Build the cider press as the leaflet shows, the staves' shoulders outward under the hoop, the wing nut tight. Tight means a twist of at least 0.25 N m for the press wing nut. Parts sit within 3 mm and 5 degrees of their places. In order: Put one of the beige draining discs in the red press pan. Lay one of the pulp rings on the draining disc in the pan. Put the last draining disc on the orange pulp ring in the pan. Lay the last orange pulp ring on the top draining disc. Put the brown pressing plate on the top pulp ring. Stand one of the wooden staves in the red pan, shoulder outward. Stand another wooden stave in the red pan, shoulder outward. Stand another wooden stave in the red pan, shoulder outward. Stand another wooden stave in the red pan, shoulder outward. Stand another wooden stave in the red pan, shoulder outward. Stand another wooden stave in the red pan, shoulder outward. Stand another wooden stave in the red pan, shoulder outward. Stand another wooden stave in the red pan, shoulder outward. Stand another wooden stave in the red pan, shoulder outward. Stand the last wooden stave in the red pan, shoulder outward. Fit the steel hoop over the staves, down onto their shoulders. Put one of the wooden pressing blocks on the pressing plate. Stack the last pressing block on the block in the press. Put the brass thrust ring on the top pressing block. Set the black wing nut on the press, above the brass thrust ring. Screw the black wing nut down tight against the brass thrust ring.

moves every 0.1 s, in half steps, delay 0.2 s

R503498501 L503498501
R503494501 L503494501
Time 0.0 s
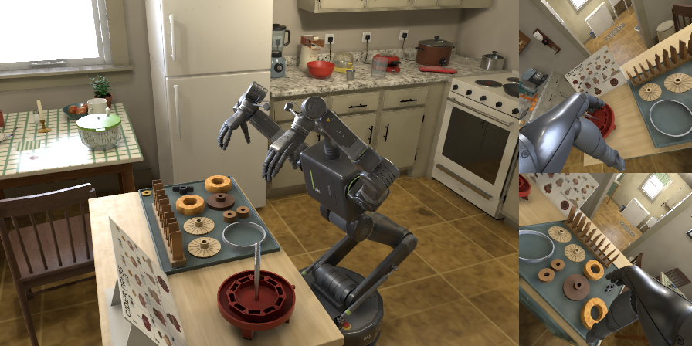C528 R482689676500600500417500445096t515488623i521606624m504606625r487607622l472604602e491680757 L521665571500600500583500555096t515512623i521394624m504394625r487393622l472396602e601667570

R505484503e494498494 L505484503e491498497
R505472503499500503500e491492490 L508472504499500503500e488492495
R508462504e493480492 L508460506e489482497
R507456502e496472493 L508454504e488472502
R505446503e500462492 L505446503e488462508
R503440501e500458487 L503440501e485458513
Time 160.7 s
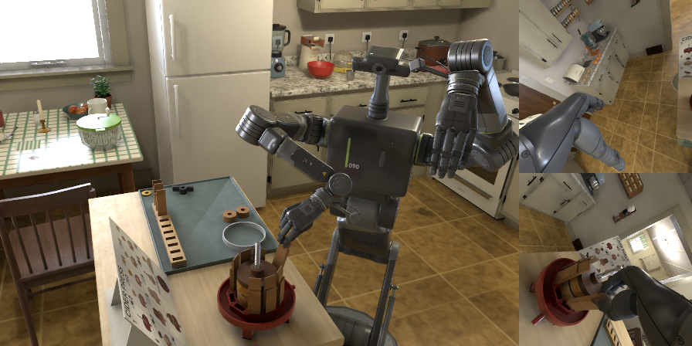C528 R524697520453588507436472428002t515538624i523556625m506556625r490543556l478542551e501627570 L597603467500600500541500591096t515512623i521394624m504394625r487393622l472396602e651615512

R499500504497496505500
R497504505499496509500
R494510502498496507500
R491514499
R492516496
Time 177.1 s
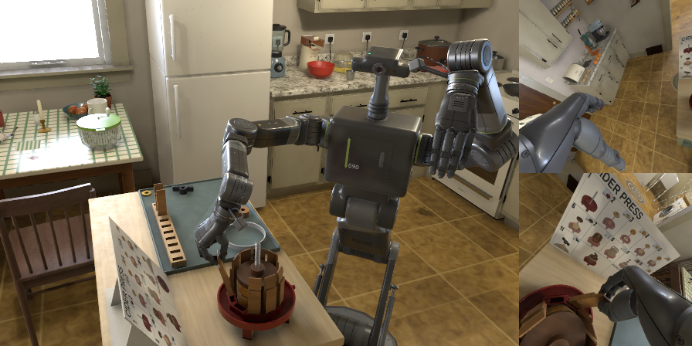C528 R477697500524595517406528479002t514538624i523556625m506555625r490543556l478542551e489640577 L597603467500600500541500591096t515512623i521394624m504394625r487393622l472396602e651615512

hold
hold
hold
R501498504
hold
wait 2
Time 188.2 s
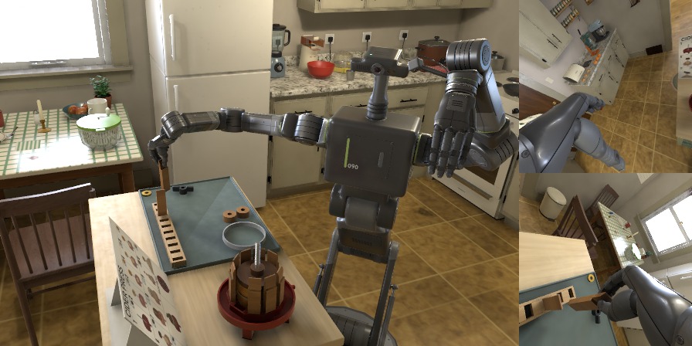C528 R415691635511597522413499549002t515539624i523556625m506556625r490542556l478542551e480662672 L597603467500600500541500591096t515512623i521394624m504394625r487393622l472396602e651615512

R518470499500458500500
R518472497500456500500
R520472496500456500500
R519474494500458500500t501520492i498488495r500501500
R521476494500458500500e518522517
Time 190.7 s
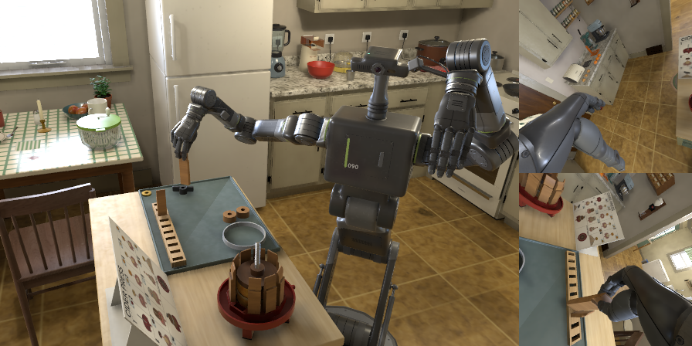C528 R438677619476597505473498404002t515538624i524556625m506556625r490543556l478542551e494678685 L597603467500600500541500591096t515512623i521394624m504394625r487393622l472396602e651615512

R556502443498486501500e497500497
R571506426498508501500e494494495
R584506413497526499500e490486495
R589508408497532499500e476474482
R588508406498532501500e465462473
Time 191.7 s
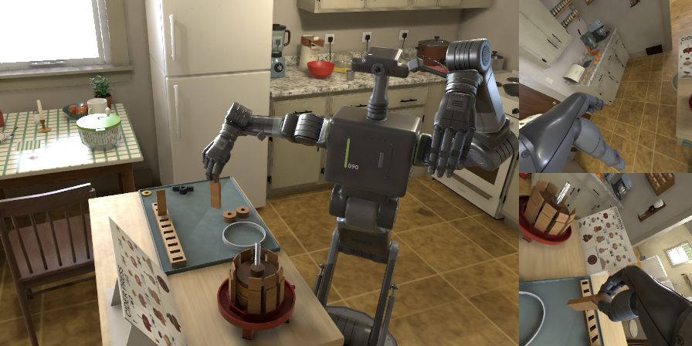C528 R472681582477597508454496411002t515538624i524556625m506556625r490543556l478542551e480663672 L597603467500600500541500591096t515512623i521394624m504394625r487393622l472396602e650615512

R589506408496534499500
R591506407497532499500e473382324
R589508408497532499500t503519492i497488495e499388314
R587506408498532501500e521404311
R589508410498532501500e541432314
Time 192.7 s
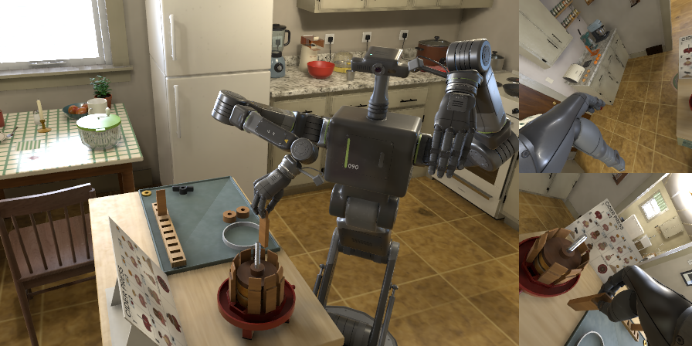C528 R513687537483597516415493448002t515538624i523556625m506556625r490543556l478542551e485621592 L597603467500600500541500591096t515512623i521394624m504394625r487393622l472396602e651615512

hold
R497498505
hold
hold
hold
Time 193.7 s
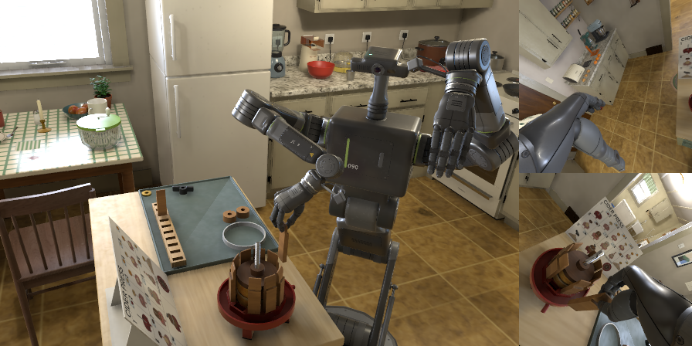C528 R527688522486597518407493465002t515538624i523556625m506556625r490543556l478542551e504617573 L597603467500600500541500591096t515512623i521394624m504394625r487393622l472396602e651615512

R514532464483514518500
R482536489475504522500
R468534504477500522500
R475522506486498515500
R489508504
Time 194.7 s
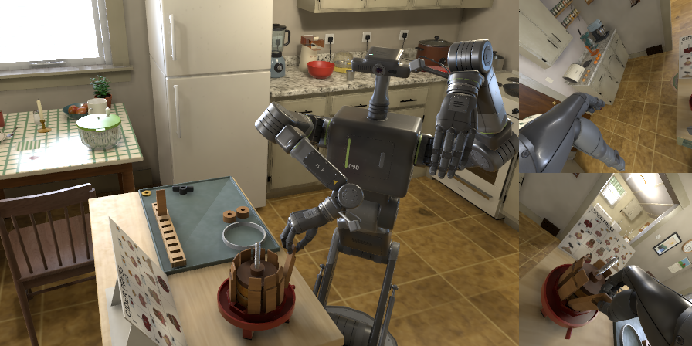C528 R529697512471596505406473479002t515538624i523555625m506556625r490543556l478542551e516622563 L598603467500600500541500591096t515512623i521394624m504394625r487393622l472396602e651615512

R499500503501500502500
R498506501499498504500
R496514501498496507500
R494518500
R492516502
R494512502498500501500
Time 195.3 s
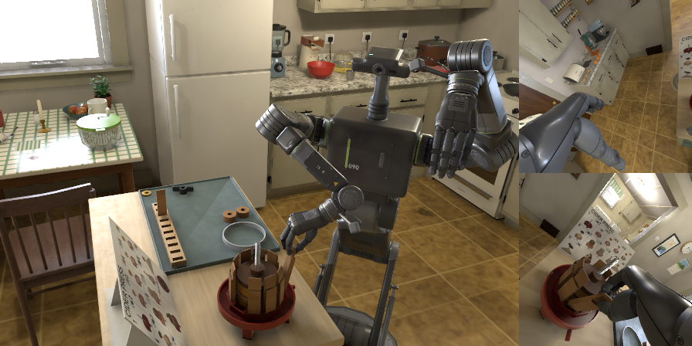C528 R528699511468595504407470478002t515538624i523555625m506556625r490543556l478542551e516623562 L598603467500600500541500591096t515512623i521394624m504394625r487393622l472396602e651615512

R497510503
R499510504
R501506504
R502502508
R504500511
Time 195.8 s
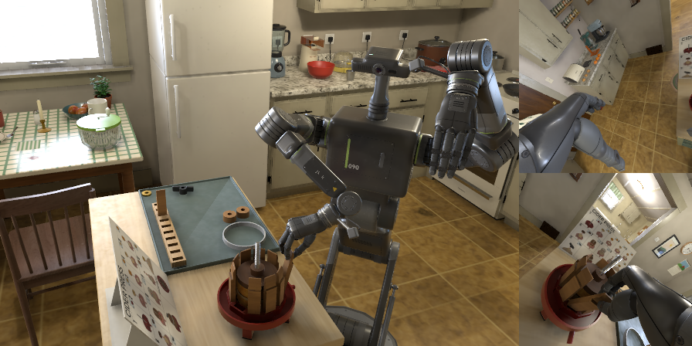C528 R527702511468595503407469478002t515538624i523555625m506556625r490543556l478542551e516625561 L598603467500600500541500591096t515512623i521394624m504394625r487393622l472396602e651615512

R505500515t501520493
R504498513
R494496500508502491500
R481496487516502483500
R470498476522504476500
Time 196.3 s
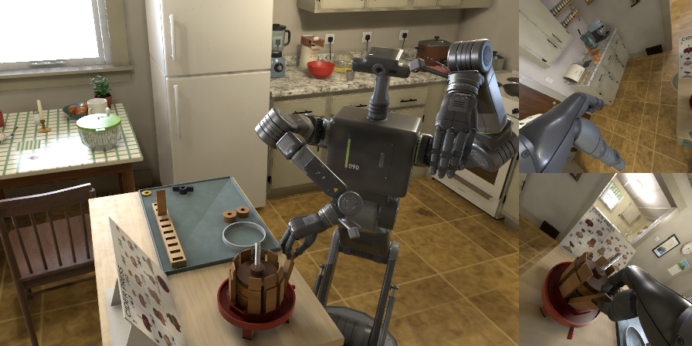C528 R529703513468595503407469478002t514538624i523555625m506556625r490543556l478542551e516625561 L598603467500600500541500591096t515512623i521394624m504394625r487393622l472396602e651615512

R467502475521502475500e476510510
R470504476520502477500
R475508480515500481500
R483512486511500488500
R489514493506500494500
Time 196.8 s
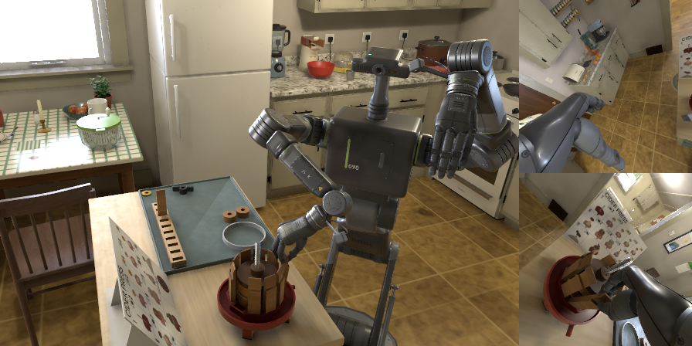C528 R523703508487597520403491477002t514538625i523555625m506556625r490543556l478542551e510628563 L597603467500600500541500591096t515512623i521394624m504394625r487393622l472396602e651615512

R493514498
R496512499
R498506501
hold
hold
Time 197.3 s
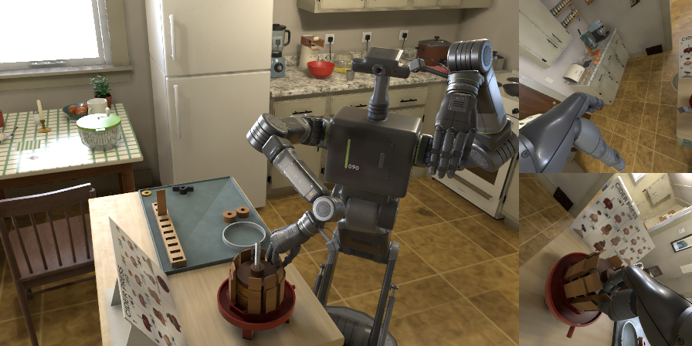C528 R521707506491597524403497476002t514538625i523555625m506556625r490543556l478542551e510631562 L598603467500600500541500591096t515512623i521394624m504394625r487393622l472396602e651615512

Rt501510497i499494498m500495498
R501502502t499500500i500499500m500499500
Rt500499500i500501500m500501500
Rt500499500i500502500m500502500
Rt501499500i500502500m500503500
Rt501498500i500503500m500503500
Rt501492499i500508500m500508500r500499502l501498502
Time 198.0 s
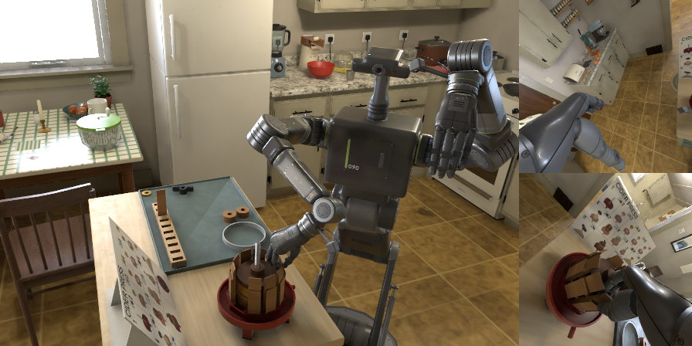C528 R521707506491597524403496476007t514535625i523558625m506558625r490543556l478542551e510631562 L597603467500600500541500591096t515512623i521394624m504394625r487393622l472396602e651615512

R499492504m500506500r500498506l501497503
R499466504i501505500r500499505l500498506
R499432503t500498500r500499503l500500504
R499400503r500500502l500500503e500448521
R494386508r500500502e501440525
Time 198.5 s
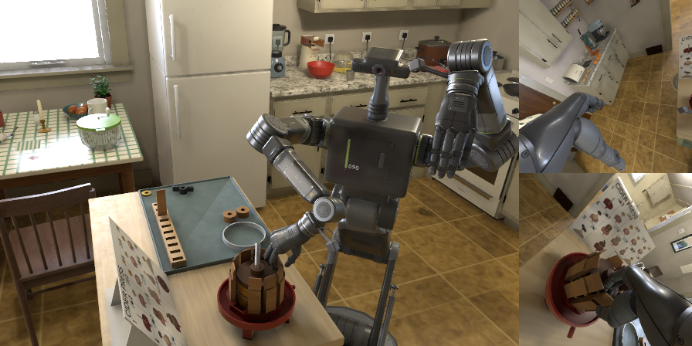C528 R521702506491597524403496476022t515528624i523565625m506565625r490541561l478539556e509628564 L597603467500600500541500591096t515512623i521394624m504394625r487393622l472396602e651615512

R474394525500508500500r500500502l500500502e486444536
R451414544500516500500r500500502e467456548
R428448564499524498500r500500502e448472556
R413476577499528498500l501500501e437486561
R406494583502530499500r500499502e434496564
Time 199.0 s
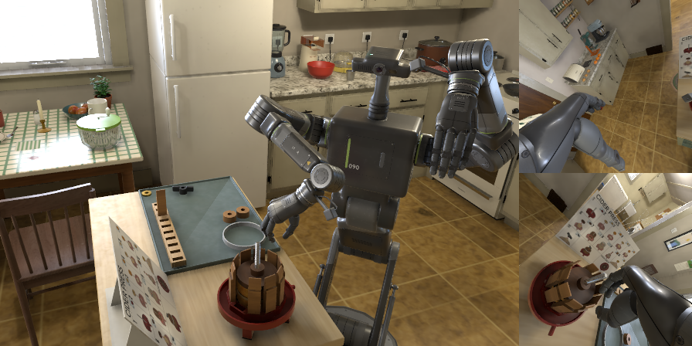C528 R513680513493597524401497485022t515528624i524565625m506565625r490541564l478539559e504616574 L598603467500600500541500591096t515512623i521394624m504394625r487393622l472396602e651615512

R404498584502530499500m501501500e435500568
R406498583502530499500e440504569
R408498583500530500500e443506572
R409498585500530500500e447510573
R407498585500530500500e452512575
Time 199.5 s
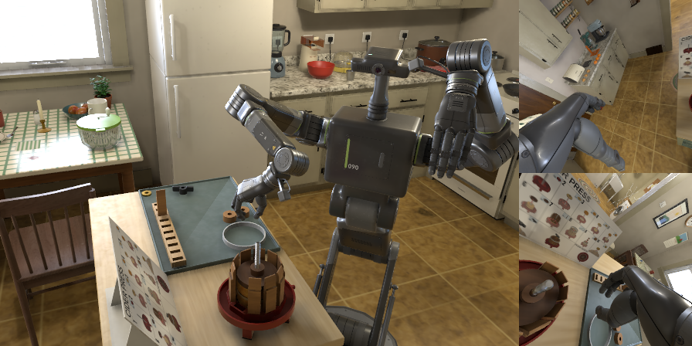C528 R491680533500597525400498510022t515528624i524565625m507566625r490540566l479539559e489616591 L597603467500600500541500591096t515512623i521394624m504394625r487393622l472396602e651615512

R408498583502530499500
R408498583502530499500
R408498583501530502500
R409498585501530502500e469520575
R410498582501530502500e476518570
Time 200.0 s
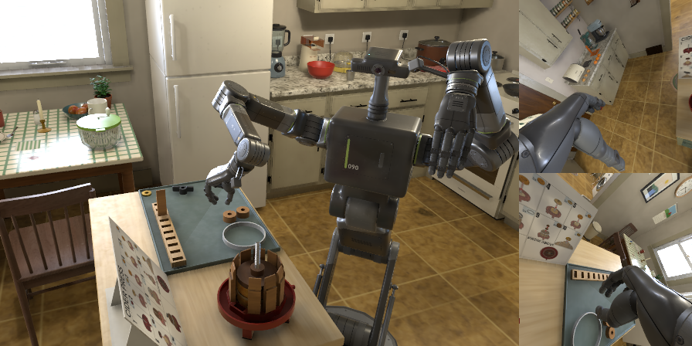C528 R471680552507597524405499532022t515528624i524565625m507566625r490540566l479539559e478620610 L597603467500600500541500591096t515512623i521394624m504394625r487393622l472396602e651615512

R410496582500530500500e479520567
R410498582500530500500e482526562
R409498585500530500500e485528559
R413504585500530500500e487530552
R416512589503530501500e490528549
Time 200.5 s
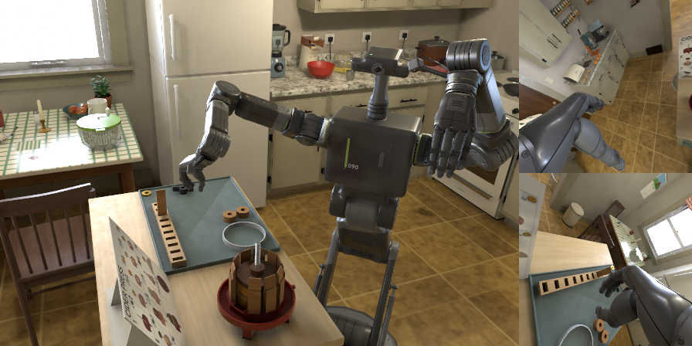C528 R447680574514597521418499557022t515528624i524565625m507566625r490540566l479539559e473626627 L597603467500600500541500591096t515512623i521394624m504394625r487393622l472396602e651615512

R423524589501532502500
R429536589501530502500
R437548588500530500500
R444558589500530500500e492556540
R450566589500530500500e493562540
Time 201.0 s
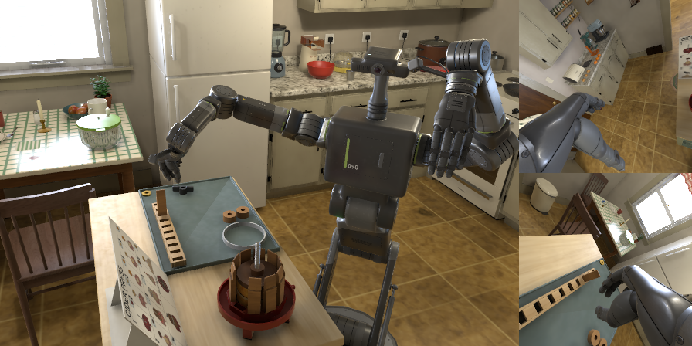C528 R430686593518597518433499574022t515528624i524565625m507566625r490540566l479539559e471635638 L597603467500600500541500591096t515512623i521394624m504394625r487393622l472396602e651615512

R452568588501530502500e493562531
R454568588501530502500e498548526
R455568585501530502500
R464558572500524500500
R473542556500518500500
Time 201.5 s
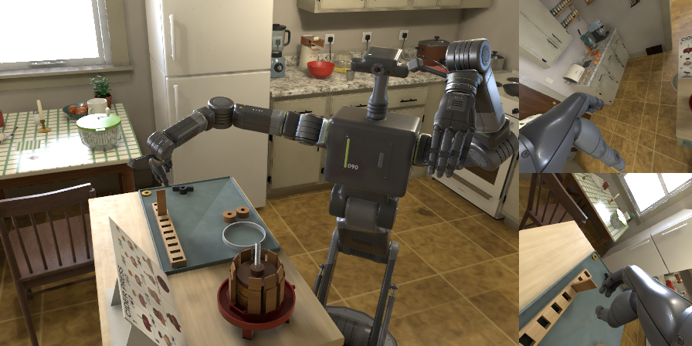C528 R418702614523597513454499589022t515528624i524565625m507566625r490540566l479539559e470647645 L597603467500600500541500591096t515512623i521394624m504394625r487393622l472396602e651615512

R487522531500510500500
hold
R503498501
hold
hold
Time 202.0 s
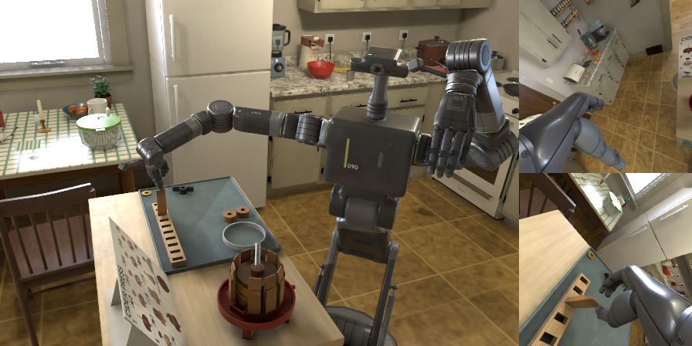C528 R413710624525596510464499593022t515528624i524565625m507566625r490540566l479539559e470649646 L597603467500600500541500591096t515512623i521394624m504394625r487393622l472396602e651615512

R502516499499502503500t500505500i500495500m500495500
R502534499497502503500
R502542499t500505500i500495500m500495500
R503534501t500504500i500495500m500495500
R503520501t500504500i500495500m500495500
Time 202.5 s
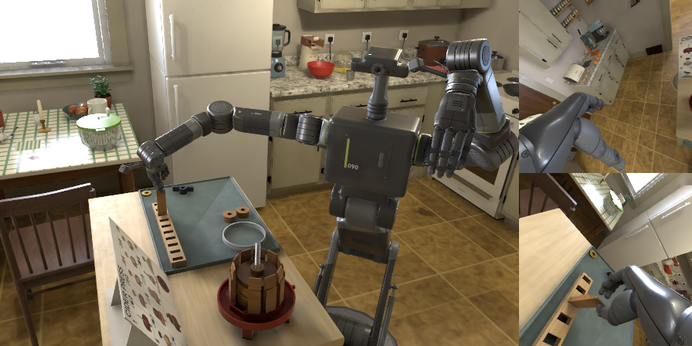C528 R413716624523597509465500594013t515532624i524560625m507561625r490540566l479539559e470650645 L597603467500600500541500591096t515512623i521394624m504394625r487393622l472396602e651615512

Rt500504500i500495500m500495500
Rt500504500i500494500m500495500
Rt500499500i500496500m500495500
Rt501508497i499496498m499497498r500500499
Rt502517494i498494497m499495496r500500497l500500498
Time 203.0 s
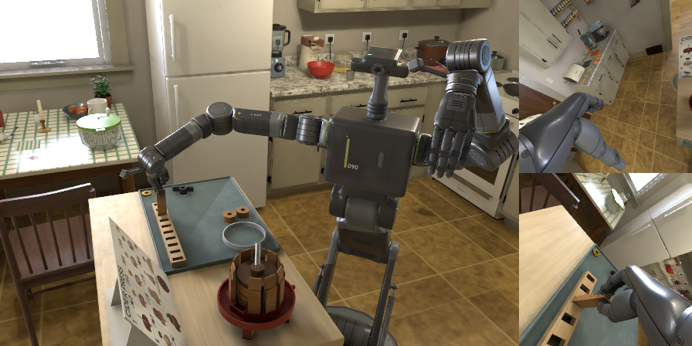C528 R413719624523597509465500594005t515534625i524554626m507554626r490540566l479539559e470650644 L597603467500600500541500591096t515512623i521394624m504394625r487393622l472396602e651615512

Rt503525490i498492496m499493495
Rt503522491i498491496r500500497l501500497
Rt502521492i498490496m499490496r500500497
R504484501t502520492l501501498
R504464501m499490495r500500497l500500498
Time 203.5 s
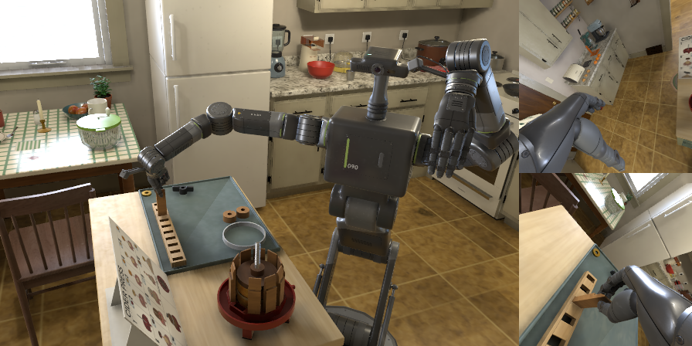C528 R413719624523597509465500594002t515537624i524555625m506555625r491540562l479539556e470650644 L597603467500600500541500591096t515512623i521394624m504394625r487393622l472396602e651615512

R504444499
R504436499r499500497l500500498
R512444484500492500500
R525460452497480499500r500501498l500501498
R538474421496468499500
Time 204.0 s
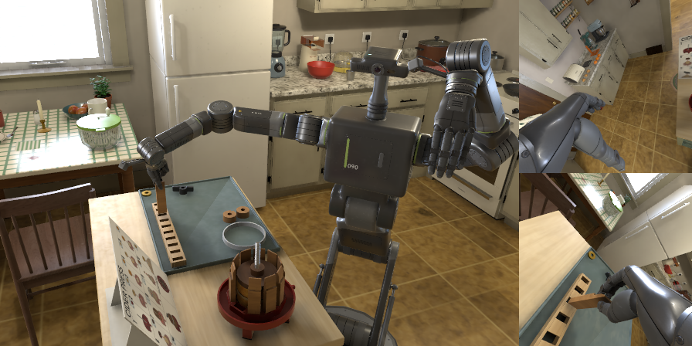C528 R413708623523597509464500593002t515537624i524555625m506555625r490540559l479540553e470649647 L597603467500600500541500591096t515512623i521394624m504394625r487393622l472396602e651615512

R546482404494462500500
R548486397494460500500r499501499l500501499
R549488395493458498500
R550488397493458498500
R550486399493458498500i497489495r500501499l500501499
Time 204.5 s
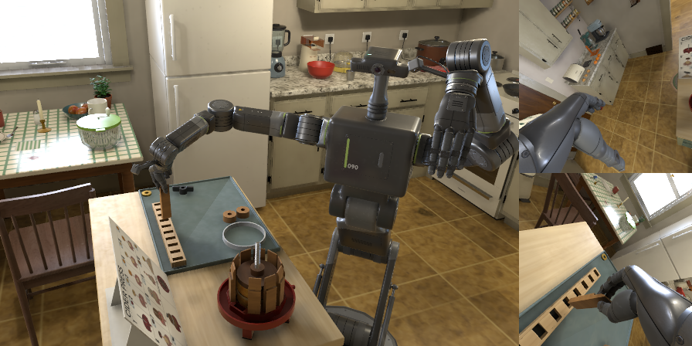C528 R424704598520597512435505576002t515537624i524555625m506555625r490541557l478541552e469647643 L597603467500600500541500591096t515512623i521394624m504394625r487393622l472396602e651615512

R550486397493458498500e499478456
R550486397492458496500e499478450
R550486397492460496500e501476443
R550486399494460495500
R550486397494458495500
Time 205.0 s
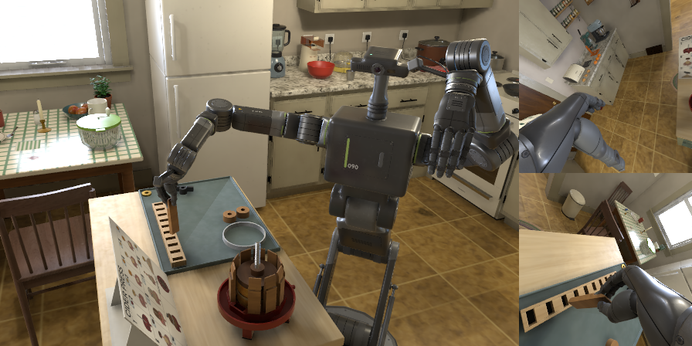C528 R434701575518597513415509551002t515537624i524554625m506555625r490542556l478542551e469642632 L597603467500600500541500591096t515512623i521394624m504394625r487393622l472396602e651615512

R548486397494458495500
R548486397494458495500
R550486399494458495500
R550486397494458495500e517484432
R550488397496460495500e521484433
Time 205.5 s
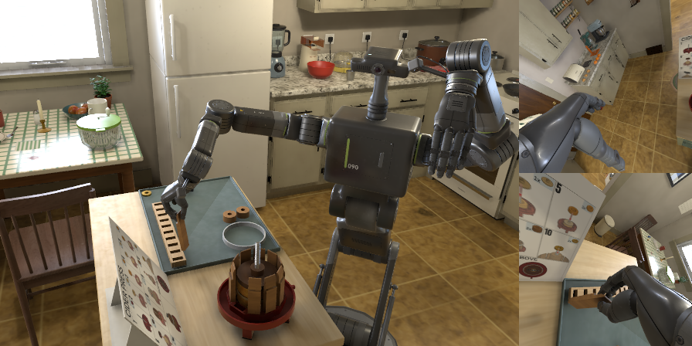C528 R445699548517597516402515515002t515537624i524554625m506555625r490542556l478542551e471639616 L597603467500600500541500591096t515512623i521394624m504394625r487393622l472396602e651615512

R548486397496460495500
R550486397496458493500
R550486399496458493500
R550486399498458494500
R550486399498460494500
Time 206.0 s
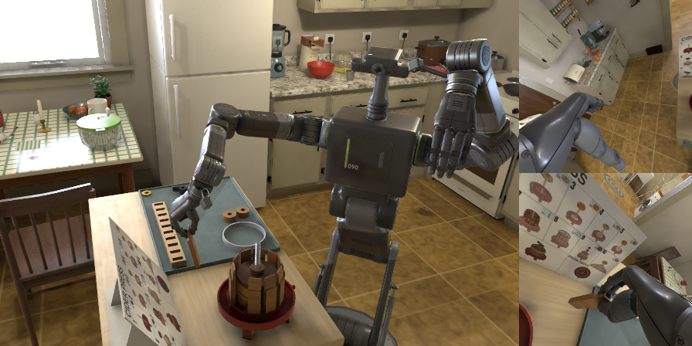C528 R455696525516597519403520484002t515537624i524554625m506555625r490542556l478542551e476637599 L597603467500600500541500591096t515512623i521394624m504394625r487393622l472396602e651615512

R550486397498460494500e548502418
R548486399498460494500e554504416
R548486397498458494500e563510418
R547488402498460494500e570518416
R544490407498462494500
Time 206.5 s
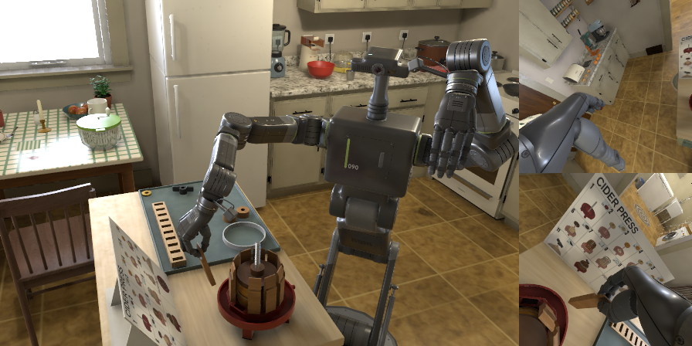C528 R467693497514596524418525449002t515537624i524554625m506555625r490542556l478542551e488638579 L597603467500600500541500591096t515512623i521394624m504394625r487393622l472396602e651615512

R544492419501464496500
R552502444501468496500
R561514468501472496500
R554522504499484498500
R542524527
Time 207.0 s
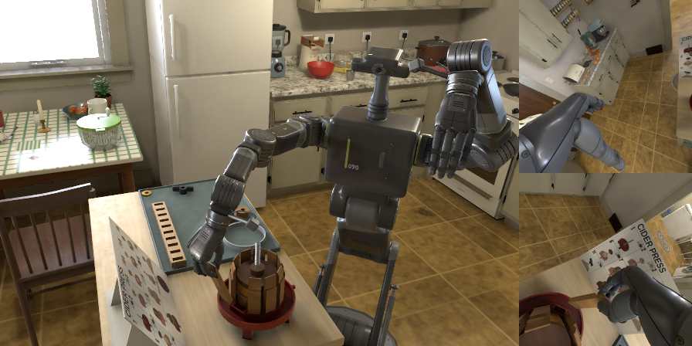C528 R478694482511595528434528430002t515537624i524554625m506555625r490542556l478542551e504643563 L598603466500600500541500591096t515512623i521394624m504394625r487393622l472396602e651615512

R520516530498500501500
hold
hold
R503498501
hold
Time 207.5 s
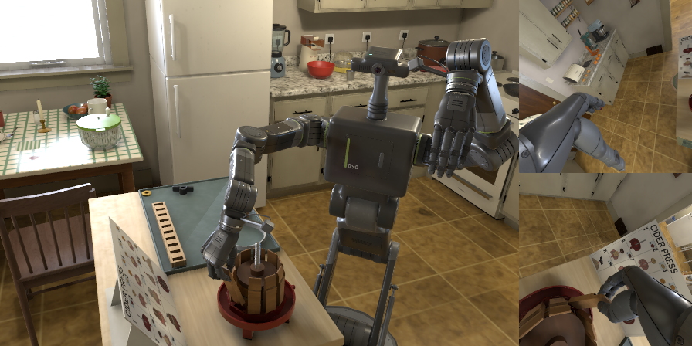C528 R483698485510596528436528428002t515537624i524554625m506555625r490542556l478542551e497642569 L597603467500600500541500591096t515512623i521394624m504394625r487393622l472396602e651615512

hold
hold
hold
hold
R499498504
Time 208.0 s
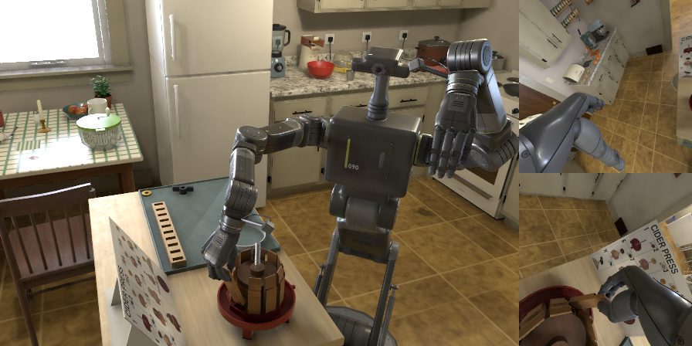C528 R483698485510595528436528428002t515537624i524554625m506555625r490542556l478542551e497642569 L597603467500600500541500591096t515512623i521394624m504394625r487393622l472396602e651615512

hold
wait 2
R505502509499500503500
R510510514495498504500e484490515
R512514513t501520492r500501500e485494513
R509512510498500501500
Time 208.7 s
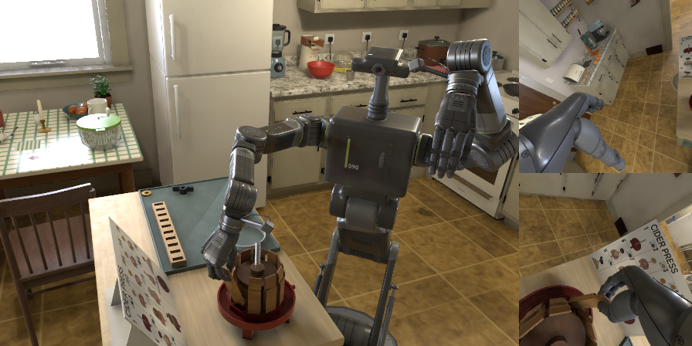C528 R484699486509596527436526428002t515537624i524554625m506555625r490542556l478542551e495642571 L597603467500600500541500591096t515512623i521394624m504394625r487393622l472396602e651615512

R504512505
R501512504
R501508502
R499504503
R495502504
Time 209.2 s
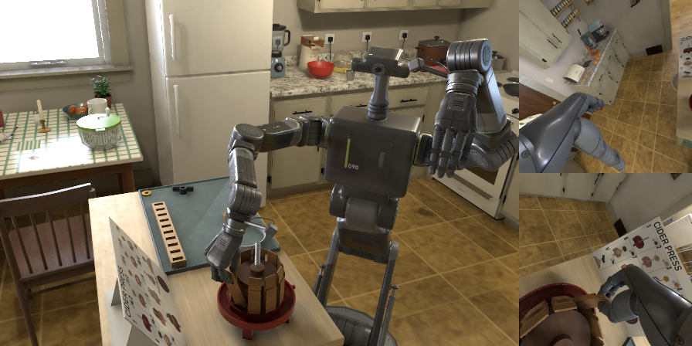C528 R485702487509596526436526428002t514537624i524554625m506555625r490543556l478542551e494642572 L597603467500600500541500591096t515512623i521394624m504394625r487393622l472396602e651615512

R490500503
R488500502
R492500500499500503500
R506498506495498512500
R524496511491498524500
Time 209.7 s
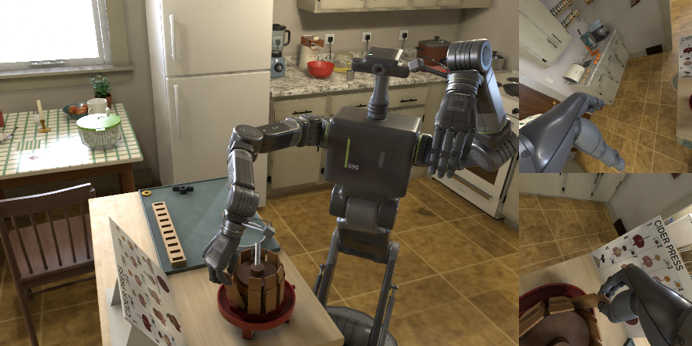C528 R483703487509596526436526428002t514537624i524554625m506555625r490543556l478542551e494643571 L597603467500600500541500591096t515512623i521394624m504394625r487393622l472396602e651615512

R536496516488496529500
R539498517489498531500
R537502518489498526500
R533506513491498524500
R524512509494498514500
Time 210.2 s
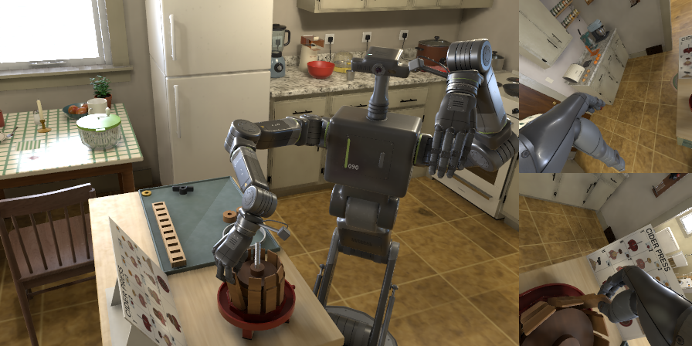C528 R488703489489598519434507425002t514537624i524554625m506555625r490543556l478542551e492638575 L597603467500600500541500591096t515512623i521394624m504394625r487393622l472396602e651615512

R516514505497500509500
R508514506
R506512505
R501506504
hold
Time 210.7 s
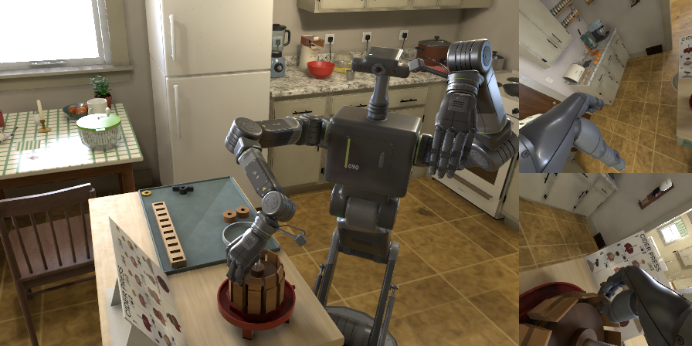C528 R492706490479597515434497425002t514537624i524554625m506555625r490543556l478542551e492639574 L597603467500600500541500591096t515512623i521394624m504394625r487393622l472396602e651615512

hold
R501500502t502515495i498492497m500492496
Rt501505499i499497499m500497499
R501500502t500499500i500501500m500501500
Rt500499500i500501500m499502500
Rt500499500i500502500m500502500
Rt500498500i500502500m500502500
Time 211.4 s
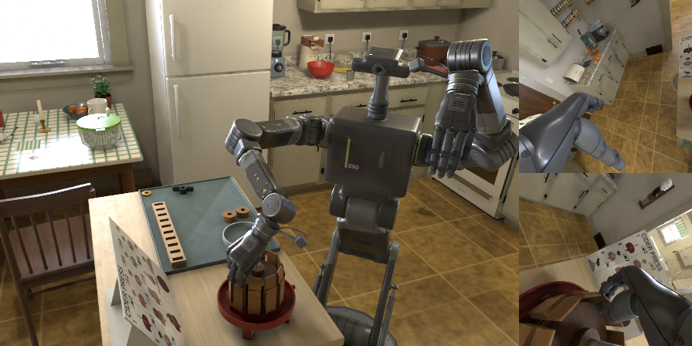C528 R493707490479597515434498425006t514535624i524556625m506556625r490543556l478542551e492639574 L597603467500600500541500591096t515512623i521394624m504394625r487393622l472396602e651615512

Rt500495500i500507500m500506500r500499501l500499501
R501494504t500493500i500508500m500508500r500498504l500500503
R497470505500496500500t500495500r500499504l500499504e498482507
R492440509499490498500r500499507l501498506e489468520
R480416517497478499500e472460544
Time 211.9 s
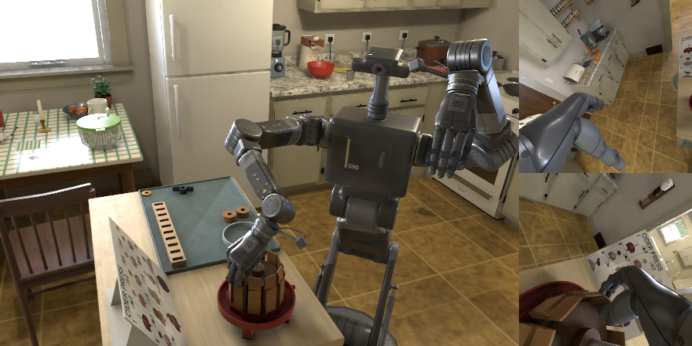C528 R492706490479597515435498424020t514529624i524564625m506564625r490541559l478542553e492638574 L597603467500600500541500591096t515512623i521394624m504394625r487393622l472396602e651615512

R473410527497468497500t501500500r500499505l500499502e457462565
R467414535496460495500r500500502l500500502e451468578
R471426540498458494500r500500502
R482454550498458494500
R495478558498458494500l501499501
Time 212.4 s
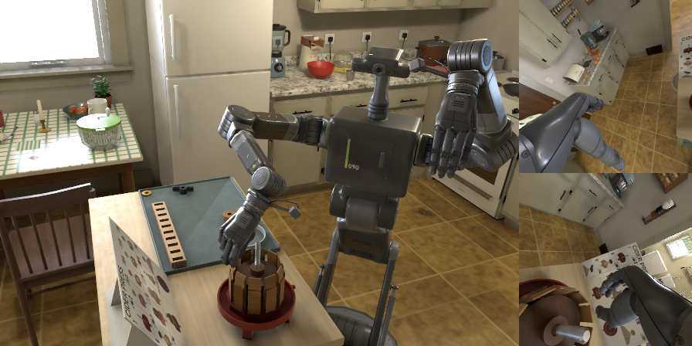C528 R486687496479597508456498410022t515528624i524565625m506565625r490540565l478540559e483630590 L597603467500600500541500591096t515512623i521394624m504394625r487393622l472396602e651615512

R507506571500458494500
R514528579500458494500
R520542584500460494500
R523548587500458494500e471532589
R525550589501458496500
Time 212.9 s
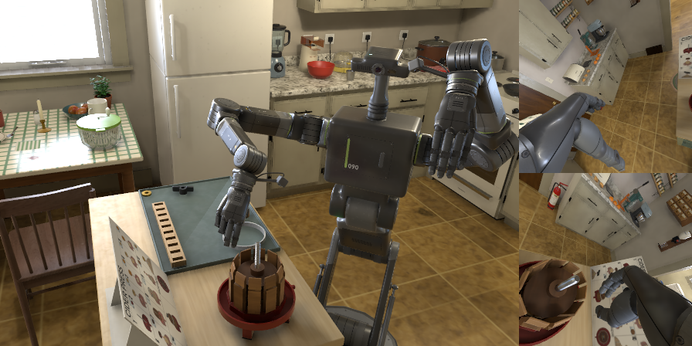C528 R487688511482598501487498401022t515528624i524565625m506565625r490540566l479539560e473635611 L597603467500600500541500591096t515512623i521394624m504394625r487393622l472396602e651615512

R525550589503458495500
R525552587502458493500
R524550585502458493500
R525550587503458495500
R525550587503458495500
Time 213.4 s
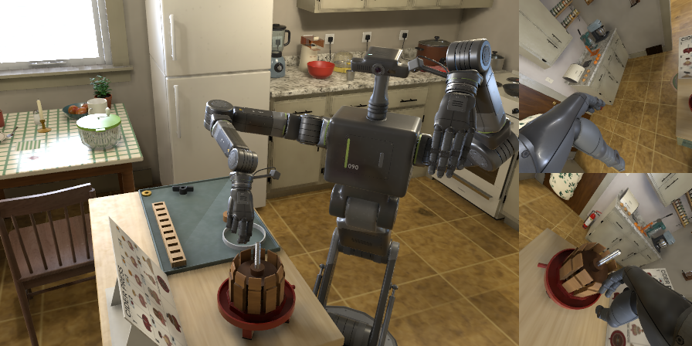C528 R494702533488599495525498403022t515528624i524565625m506565625r490540566l479539560e469644632 L597603467500600500541500591096t515512623i521394624m504394625r487393622l472396602e651615512

R525550587505458494500
R524550585505458494500
R524550585505458496500
R525550587505458496500
R524550585505458496500
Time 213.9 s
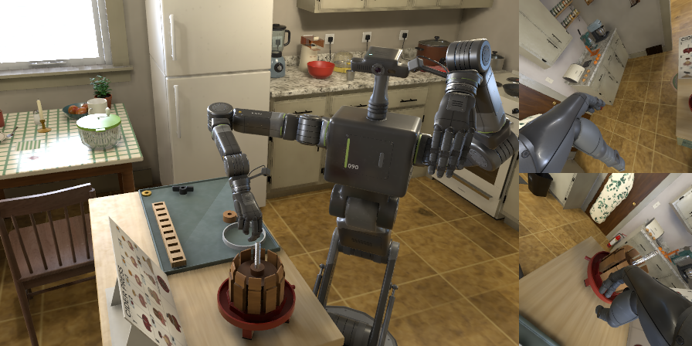C528 R499713552493600494554499416022t515528624i524565625m506565625r490540566l479539560e470652649 L597603467500600500541500591096t515512623i521394624m504394625r487393622l472396602e651615512

R524550585505458496500
R524550585505458496500
R524550585503458497500
R527550586506456498500
R526548584506458498500
